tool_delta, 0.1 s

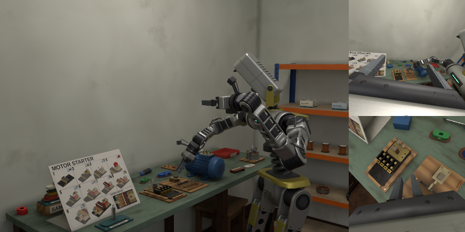R 22 605 2039, -55 83 -9, -18 0 98, 21. L 171 159 1506, -47 7 88, 88 -3 47, 110. Base. Camera 717, 0 14 99, 100 0 0

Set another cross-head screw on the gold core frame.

R451515483484499522500 L500500500 B500500500
